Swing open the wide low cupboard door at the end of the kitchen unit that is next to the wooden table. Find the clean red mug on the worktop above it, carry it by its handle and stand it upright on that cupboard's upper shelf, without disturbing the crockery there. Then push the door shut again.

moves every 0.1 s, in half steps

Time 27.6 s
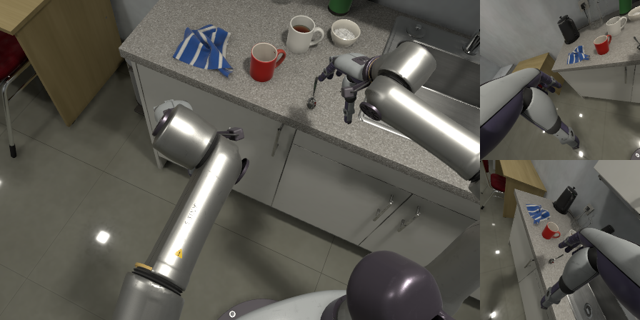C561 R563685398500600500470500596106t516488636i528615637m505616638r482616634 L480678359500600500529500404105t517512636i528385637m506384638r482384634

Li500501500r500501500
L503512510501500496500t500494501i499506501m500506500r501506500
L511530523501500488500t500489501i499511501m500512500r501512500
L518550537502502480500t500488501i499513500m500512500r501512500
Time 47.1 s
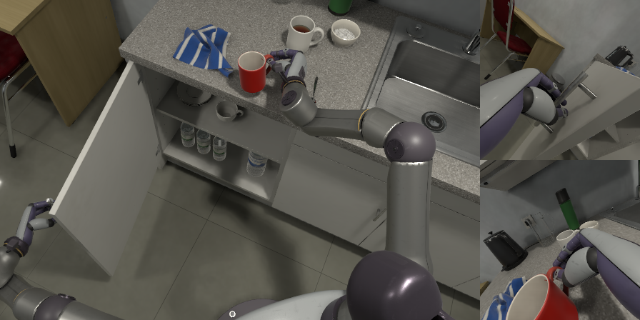C561 R531722459444547568574492567004t514539636i523557637m506561639r488553633 L383792368583531545548498412005t517459637i523438638m505438638r487437634

R429504423t510523491m500489494
R428514425498502499500
R428530425500504500500
R434544431499506502500
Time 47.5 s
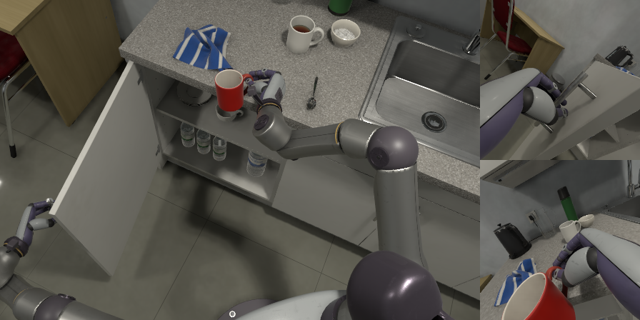C561 R516727442446547569575492565004t515539636i523557637m506560638r488552633 L383792368583531545548498412005t517459637i523438638m506438638r487437634

R440560440499506502500
R444572448500506500500
R456586462500508500500r500501500
R466592476499508502500
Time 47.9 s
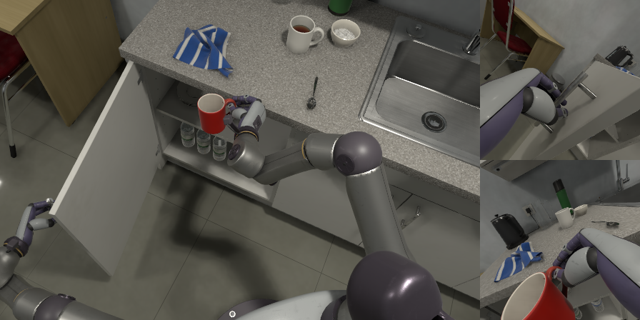C561 R505744432450547572579491561004t515539636i523557637m506560638r488552633 L383792368583531545548498412005t517459637i523438638m506438638r487437634

R474602489497508500500
R482602497499508502500
R493602510499508502500t509523491r500499500
R502598521500508500500
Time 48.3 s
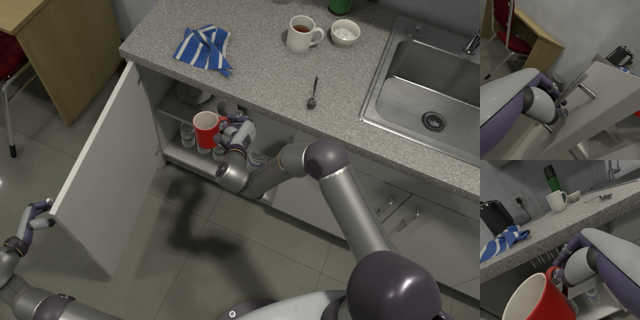C561 R502764433454548575582492556004t515539636i523557637m506560638r488553633 L383792368583531545548498412005t517459637i523438638m506438638r487437634

R515594538500508500500
R523586551499508502500
R532582559499508502500
R535576561499508502500
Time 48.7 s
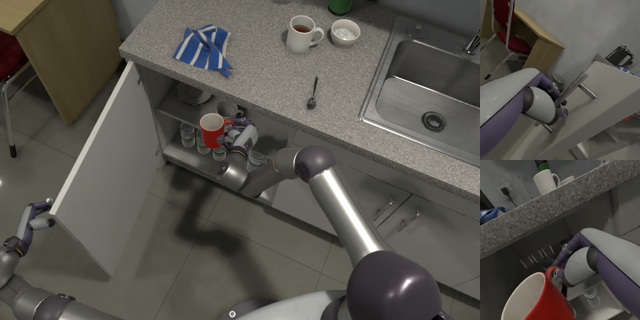C561 R508786445459548578586492550004t516539636i523557637m506560638r488552633 L383792368583531545548498412005t517459637i523438638m505438638r487437634

R539572562499506502500
R543572564499506502500
R547568565500506503500
R548568564502506501500
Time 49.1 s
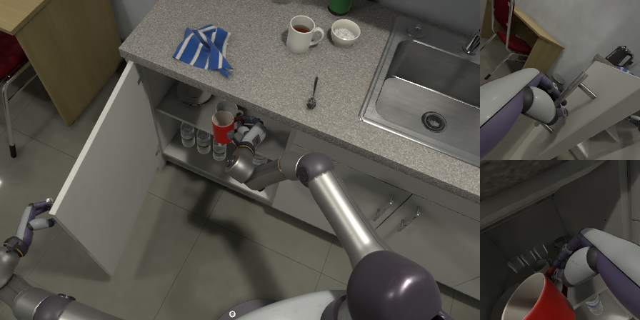C561 R517801459463548580588492546004t516539636i523557637m506560638r488552633 L383792368583531545548498412005t517459637i523438638m506438638r487437634

R550566560500506500500
R552566559499504502500
R557564555
R556558549500502503500
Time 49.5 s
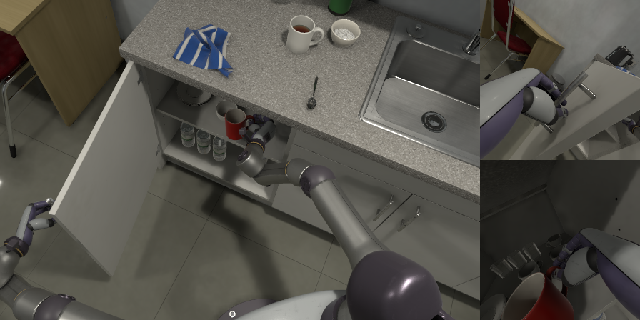C561 R527814470465548580590492544004t516539636i523557637m506560638r488552633 L383792368583531545548498412005t517459637i523438638m505438638r487437634

R550548540
R542540530500502500500
R535528523t510524491r500499499
R526520516
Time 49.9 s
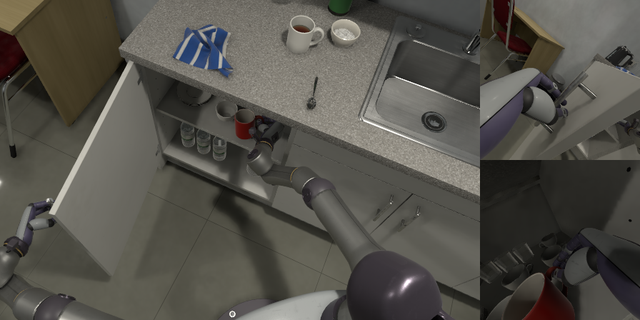C561 R538824477467548581590492542004t516538636i523557637m505560638r488552632 L383792368583531545548498412005t517459637i523438638m505438638r487437634

R513508509
hold
hold
R500498500i499490496m500491496
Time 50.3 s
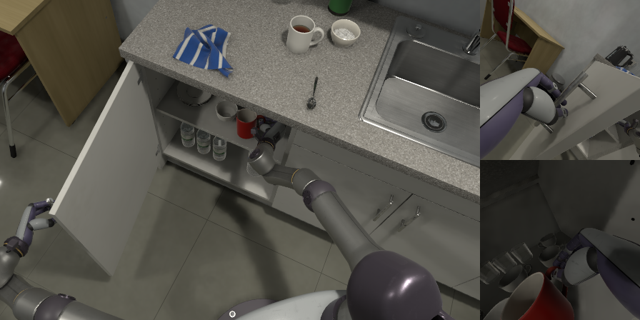C561 R539825477467548581590492542004t516538636i523557637m506560638r488551632 L383792368583531545548498412005t517459637i523438638m506438638r487437634

hold
hold
R500500500
R500504500
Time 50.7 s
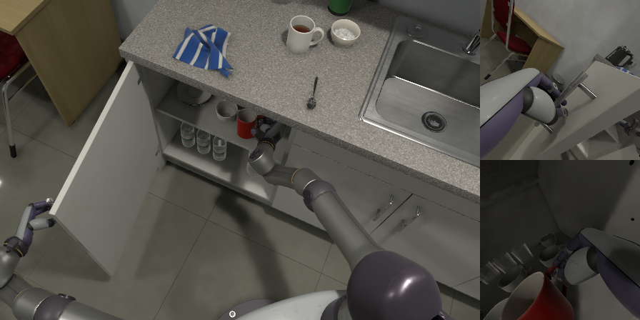C561 R539825477467548581590492542004t516539636i523558637m505560638r488551632 L383792368583531545548498412005t517459637i523438638m506438638r487437634

R500508500
R500510500
R500510500
R499508502
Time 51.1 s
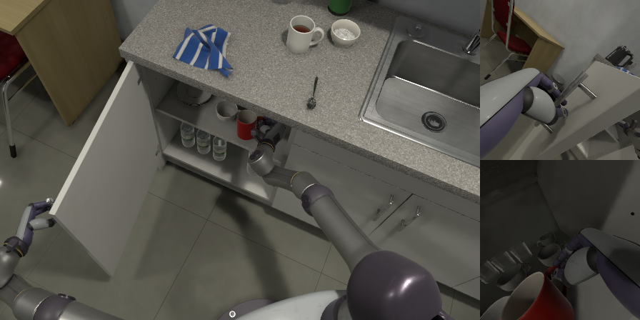C561 R539827477467548581590492542004t516539636i523558637m505560638r488551632 L383792368583531545548498412005t517459637i523438638m505438638r487437634

R497508500
R498504499
R500502500
hold
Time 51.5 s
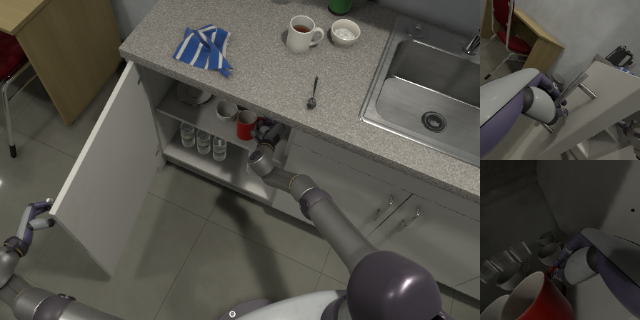C561 R539828477467548581590492542004t516539636i523558638m506560638r488551632 L383792368583531545548498412005t517459637i523438638m505438638r487437634

hold
hold
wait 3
R499500502
hold
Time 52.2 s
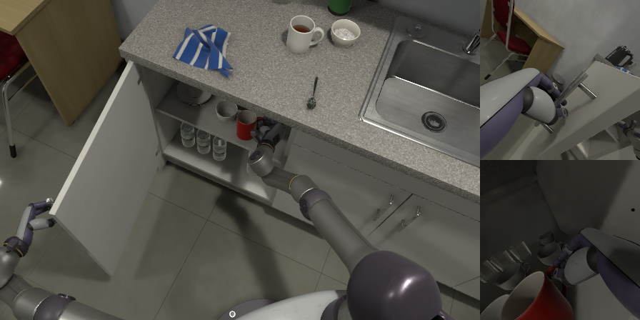C561 R539828477466548581590492542003t517539636i523558638m505560638r488551632 L383792368583531545548498412005t517459637i523438638m506438638r487437634

hold
hold
R501500496502500501500
R499502492504502501500
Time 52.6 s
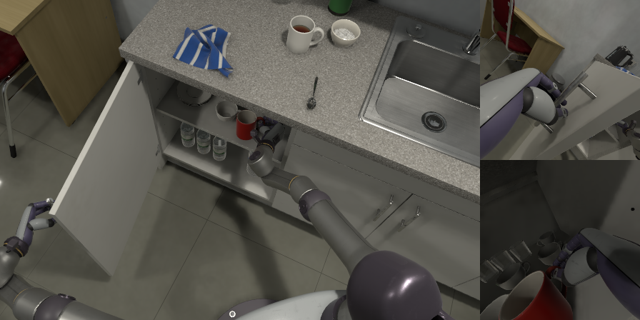C561 R539829477466548581590492542004t517539636i523558638m506560638r488551632 L383792368583531545548498412005t517459637i523438638m506438638r487437634

R498504489504504501500
R496506488504502501500
R499504487504502501500
R499506487504504501500
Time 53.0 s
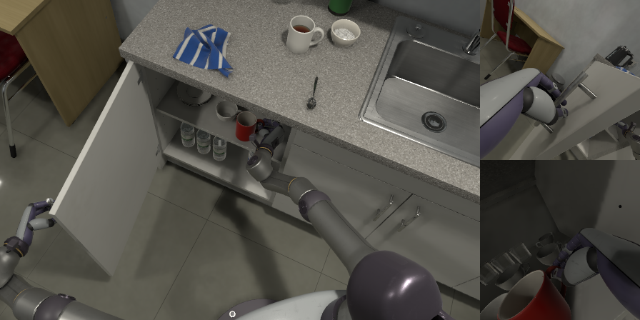C561 R538829475468545583591490540003t517539636i523558638m505560638r488551632 L383792368583531545548498412005t517459637i523438638m506438638r487437634

hold
hold
hold
Rt507523491r500501500
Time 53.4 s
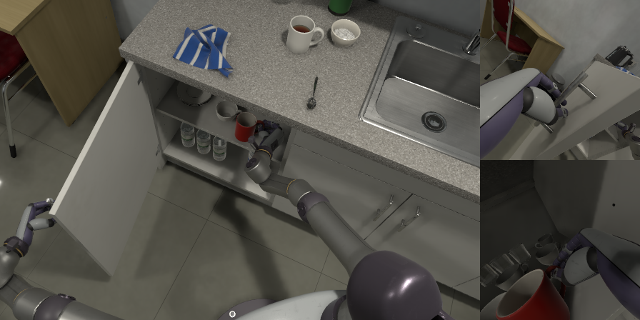C561 R538830474470544585592489539003t518539636i523558638m506560638r488551632 L383792368583531545548498412005t517459637i523438638m506438638r487437634

Rt505517494i499492497m500494497
Rt502506498i500497499m500498499r500500501
Rt500499500i500501500m500501500r500499500
Ri500501500m500501500r500501500
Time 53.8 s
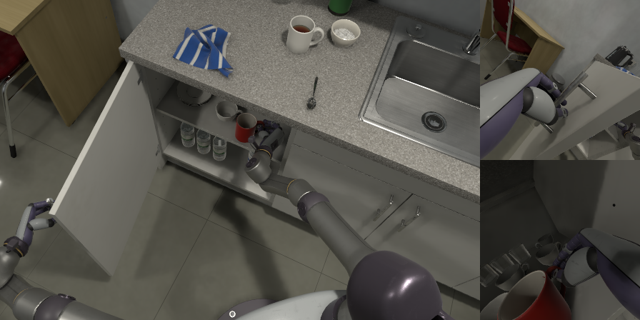C561 R538830474469543585592489539007t516537637i523559638m505561638r488551632 L383792368583531545548498412005t517459637i523438638m505438638r487437634

Rt501499500i500502500m500502500r500502500
Rt501498500i500502500m500502500r500504500
Rt501495500i501507500m500507500r499508500
Rt500494500i501509500m500507500r499514501
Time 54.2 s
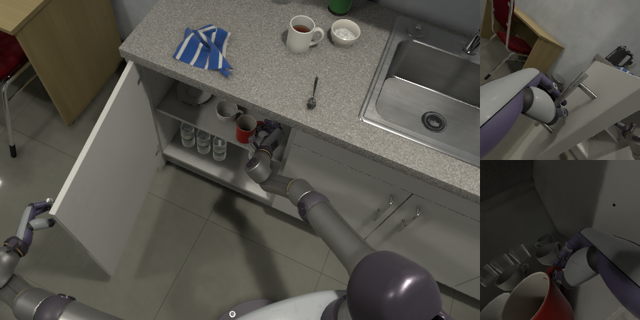C561 R538830474469544585592489539013t517535637i523563638m506565638r488556632 L383792368583531545548498412005t517459637i523438638m505438638r487437634

Rr499513501
Rr499509501
R498500499
R493502495
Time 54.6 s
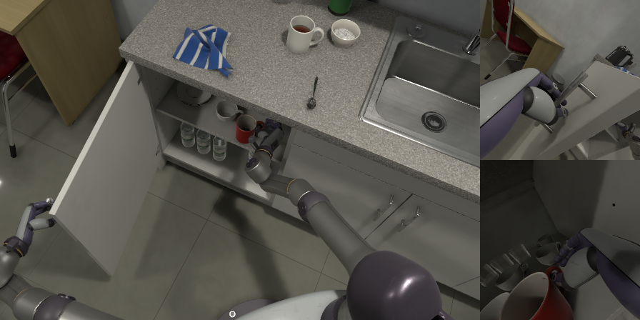C561 R538830474469544585592489539022t517531636i524570638m505570638r487570633 L383792368583531545548498412005t517459637i523438638m505438638r487437634

R490502493
R493502490500502500500
R498500489500504500500
R499500480500506500500
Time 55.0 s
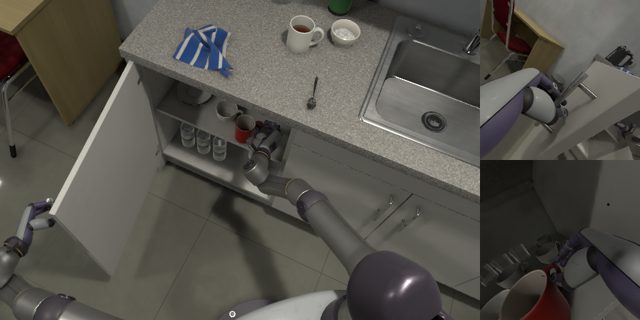C561 R537830471471543585592489537023t517531637i524570638m506570638r487570633 L383792368583531545548498412005t517459637i523438638m505438638r487437634

R496498470500510500500
R488494455500514500500t500502500
R477494439498514499500
R469486434497514498500t500502500
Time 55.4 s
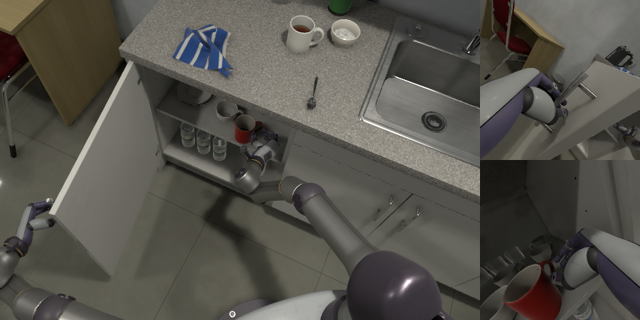C561 R535829462478544587595489530022t517532637i524570638m506570638r487570633 L383792368583531545548498412005t517459637i523438638m506438638r487437634

R466482437496512499500
R467476442496508499500
R474476454496504499500
R484484474
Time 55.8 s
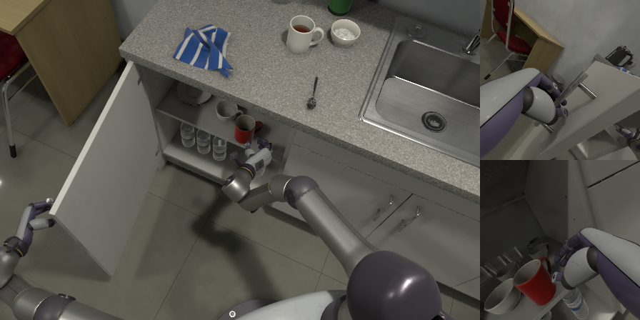C561 R528824449483546587596490524021t517533637i524570638m506570638r487570633 L383792368583531545548498412005t517459637i523438638m506438638r487437634

hold
hold
hold
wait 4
R490484483497500500500 L503502500500502500500
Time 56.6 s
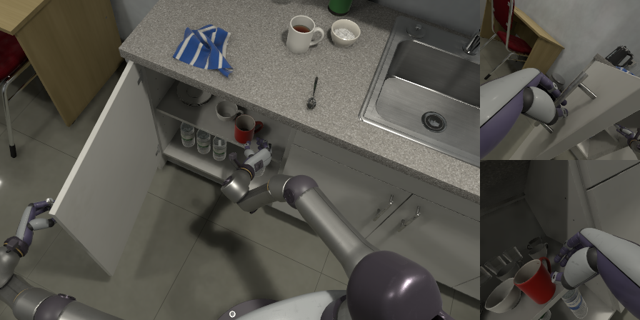C561 R527824449483547587597490524021t517533637i524570638m506570638r487570633 L383792368584531545548498412005t517459637i523438638m505438638r487437634

R480462466492498501500 L507504497502506501500
R475436460489494502500 L512504496503508502500
R475416460487490505500 L519502494504508501500
R476404461484486506500 L530500492503508500500
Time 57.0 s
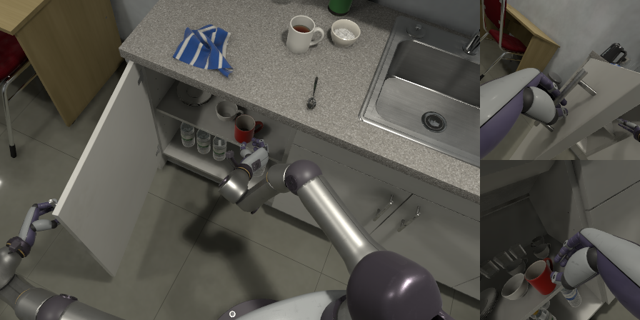C561 R522812441478552582595494529021t517533637i524570638m506570638r487570633 L385793367585531542544500410004t517458636i523438638m506438638r487437634

R481398462483482507500 L541500490503510500500
R485400462483482507500 L552498488503510500500
R488398462484482508500 L565498485501508498500t499502501
R492396460484482508500 L578498484
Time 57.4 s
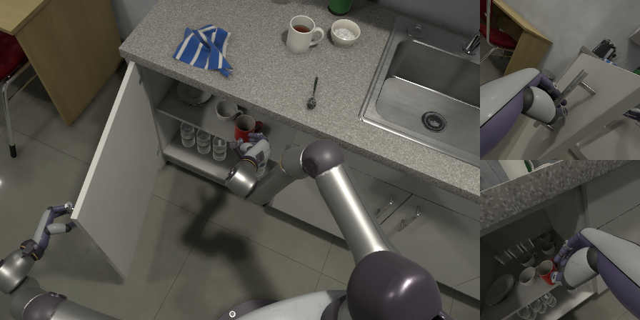C561 R518788431463560571590505543021t517533637i524570638m506570638r487570633 L398793363588529537538502408004t516459637i523438638m506438638r487437634

R495400462486482510500 L586500485498504499500
R496396460487480511500 L600498487t500501500
R501400464487480511500 L605500491498500499500
R508398471487480511500 L609500494500498497500t501501500
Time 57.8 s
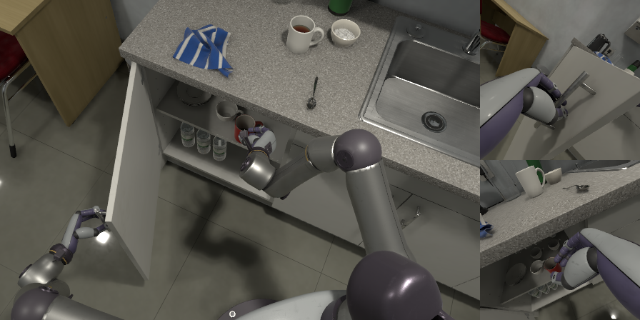C561 R517766422449563559582516554021t517533637i524570638m505570638r487570633 L420793360588529537538501408004t516459637i523438638m506438638r487437634

R515394479489480512500 L614500498500498497500
R524396490491480513500 L615500503500496497500
R530406502492482514500 L611500510500496500500
R532418510494486513500 L614500515500496500500
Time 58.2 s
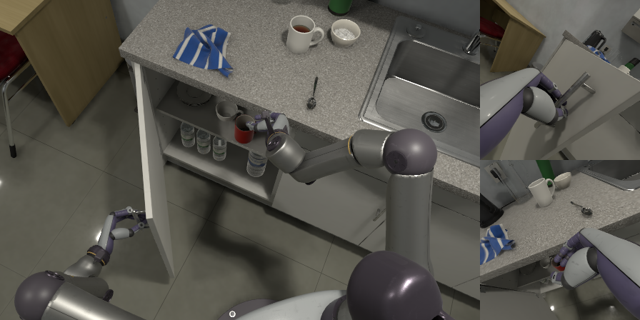C561 R522745420436560547572527563021t517533637i524570638m505570638r487570633 L444793361587528540542501409005t517459637i523438638m506438638r487437634

R528440512496490509500 L613500521501496498500
R517468507498494506500 L612500525501496498500
L607500529500494500500
L606500534498492499500
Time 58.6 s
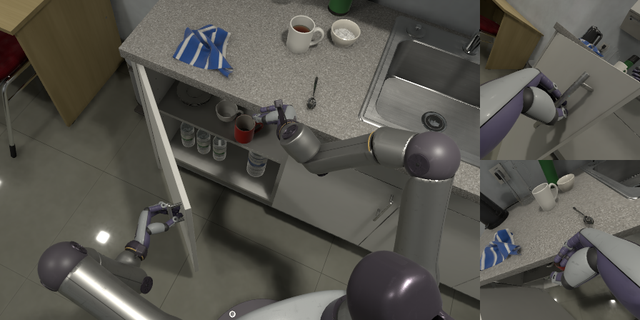C561 R525739421432559544569531565021t517533637i524570638m505570638r487570633 L468793367585527545546500411005t517459637i523438638m506438638r487437634

R499500502 L604500540500492497500
L604500544501494498500
L603500548500492500500
L599500553500490500500
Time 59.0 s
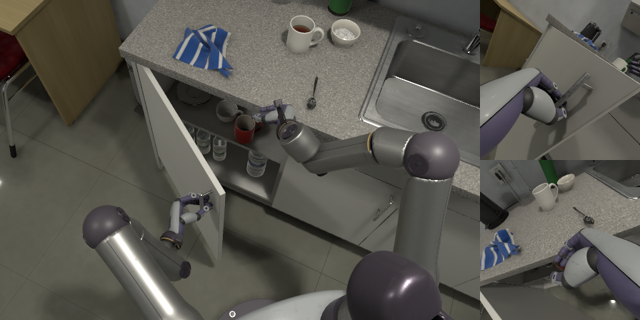C561 R524739421432559544569531565021t517533637i524570638m505570638r487570633 L491793376582527550552500414005t517459637i523438638m505438638r487437634

L599500561500490500500
L594500564501490498500
L590500566501490498500
L588500570500488500500
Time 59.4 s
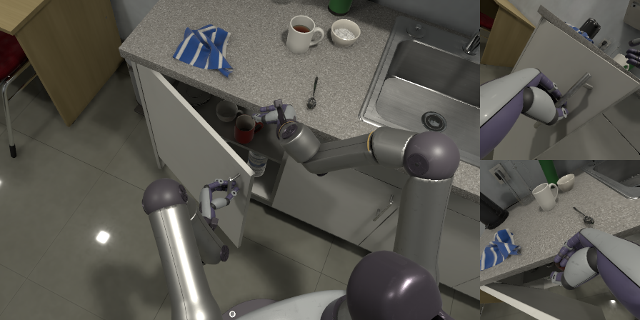C561 R524739421432559544569531565021t517533637i524570638m506570638r487570633 L511793390579527555557500418005t517459637i523438638m505438638r487437634

L587498574500486500500
L584498579501486498500
L580498584501484498500
L573500584500484500500
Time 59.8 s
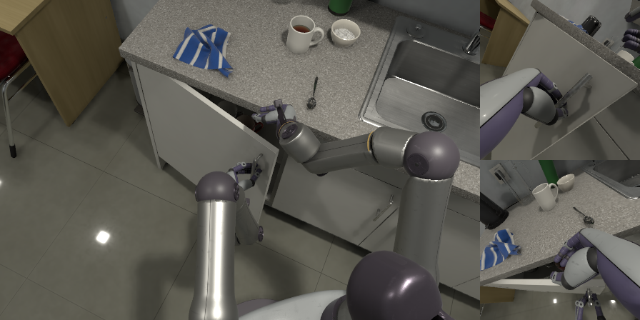C561 R524739421432559544569531565021t517533637i524570638m506570638r487570633 L526793404574526562565500424005t517459637i523438638m505438638r487437634

L569500583500484500500
L560498582500484500500
L550496575500486500500
L539498562500488500500
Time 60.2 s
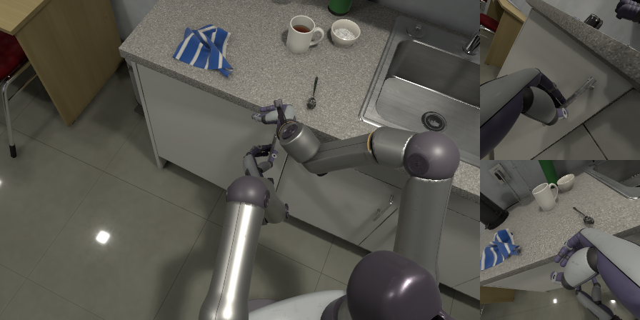C561 R524739422432559544569531565021t517533637i524570638m506570638r487570633 L541793423566526571573501431008t517460637i524435639m506436639r487437634

L529500550500490500500t500499500
L522498542500492500500
L520498534500496500500i500502499
L513498524500496500500t500498499
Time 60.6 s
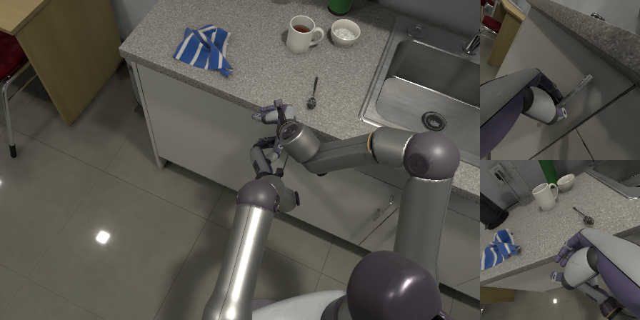C561 R525739422432559544569531565021t517533637i524570638m506570638r487570633 L545793431563525574576501435005t517460637i523438638m506438638r487437634

L507500515
R500500500 L503500510
hold
hold
hold
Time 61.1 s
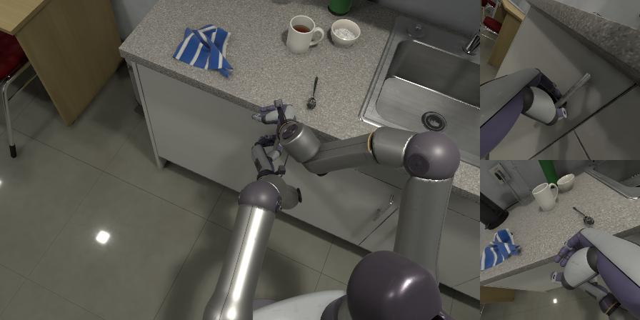C561 R525739421432559544569531565021t517533637i524570638m506570638r487570633 L546793432562526574577500436004t517459636i523438638m505438638r487437634

hold
L497498498t500504500i500496500m500496500r500497500
L495498494t500509500i501491500m500491500r499491500
L493498493t500511500i501489500m500489500r499490500
L491498491
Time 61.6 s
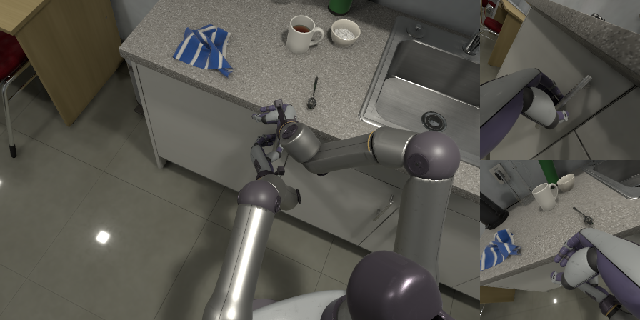C561 R525739421432559544569531565021t517533637i524570638m505570638r487570633 L545792432562526574577501436017t517465636i524432638m506432638r487431634

L493496490r500497500
L490496486
L480492476r500499500
L469488464
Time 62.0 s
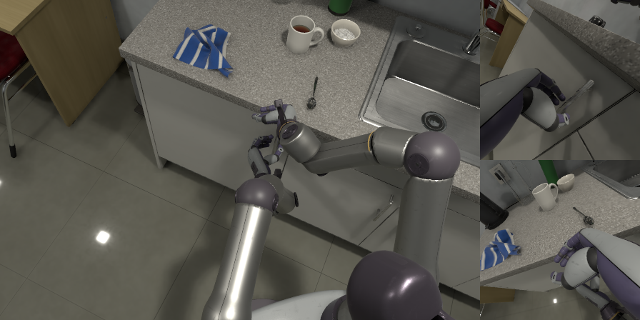C561 R525739422432559544569531565021t517533637i524570638m506570638r487570633 L543791429562526574577501436028t516471636i524426638m505426638r486426634

L463484452
L456480444
L457482447
L466486459
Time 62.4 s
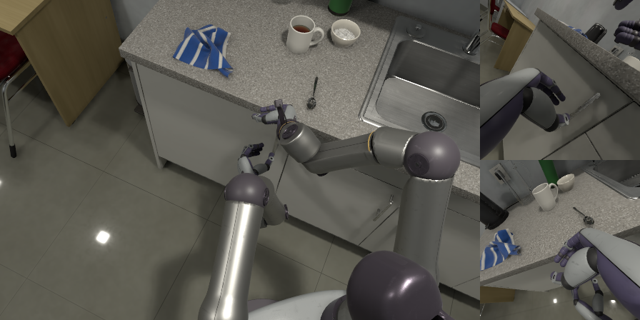C561 R525739421432559544569531566021t517533637i524570638m506570638r487570633 L533787417562526574577501436028t516471636i524426638m505426638r486425634

L480492476
L493498493
hold
hold
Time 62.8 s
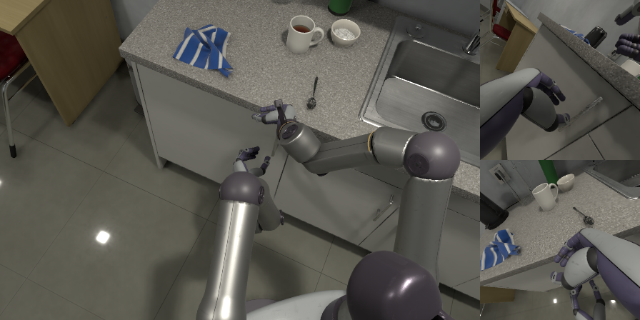C561 R525739421432559544569531565021t517533637i524570638m505570638r487570633 L530786414562526574577501436028t516471636i524426638m505426638r486425634

hold
hold
hold
hold
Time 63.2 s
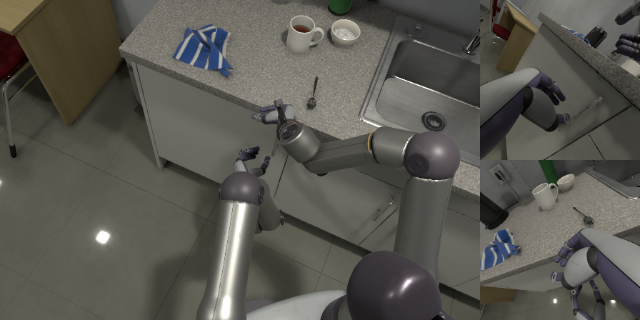C561 R525739421432559544569531565021t517533637i524570638m505570638r487570633 L530786414562526574577501436028t516471636i524426638m506426638r486425634

hold
hold
hold
hold
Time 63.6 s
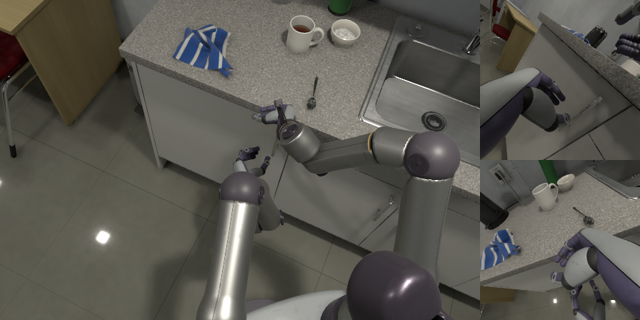C561 R525739421432559544569531565021t517533637i524570638m505570638r487570633 L530786414562526574577501436028t516471636i524426638m505426638r486425634

done
